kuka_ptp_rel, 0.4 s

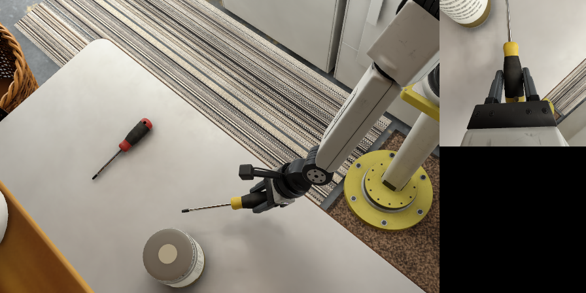R joints 13 31 121 58 -20 145, 570 -161 68, 51 -41 -75, -64 -77 -2, 33. Camera 719 50 927, -20 -38 -90, -68 72 -15

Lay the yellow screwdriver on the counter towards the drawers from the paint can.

PTP_REL {A1 -0.39, A2 5.05, A3 -4.35, A4 6.03, A5 -0.52, A6 -4.34}
GRIP(0.0)
